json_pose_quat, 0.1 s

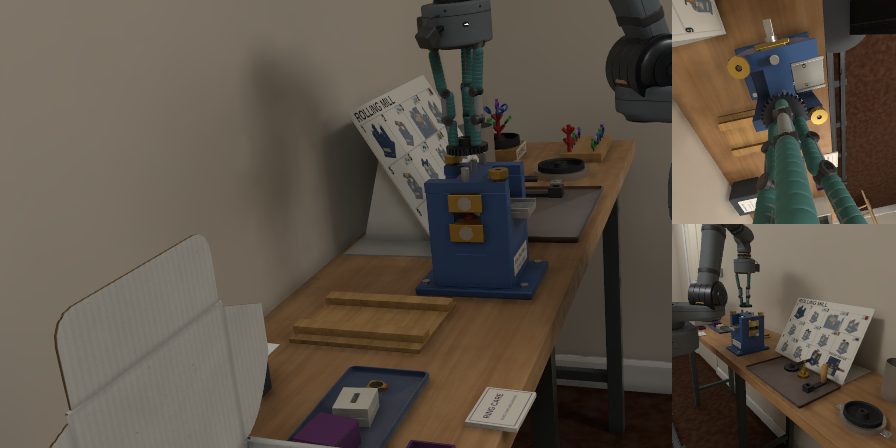R 445 124 243, -1 0 -100, -87 -50 1, 24. Base. Camera 82 1393 511, 41 -87 -28, -91 -39 -12
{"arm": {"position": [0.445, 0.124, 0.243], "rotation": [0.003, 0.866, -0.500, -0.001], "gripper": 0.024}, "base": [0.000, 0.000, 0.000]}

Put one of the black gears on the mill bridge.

{"arm": {"position": [0.441, 0.153, 0.239], "rotation": [0.000, 0.866, -0.501, -0.003], "gripper": 0.014}}
